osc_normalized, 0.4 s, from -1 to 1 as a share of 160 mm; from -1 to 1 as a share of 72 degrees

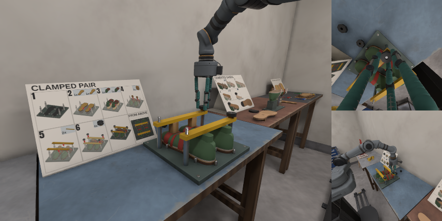R 590 -16 146, 0 0 -100, -7 -100 0, 35. Base. Camera 147 557 311, 76 -60 -26, -62 -79 0

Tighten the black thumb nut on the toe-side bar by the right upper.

[-0.002, 0.000, -0.001, 0.001, 0.005, -0.005, 0.28, 0.000, 0.000, 0.000]
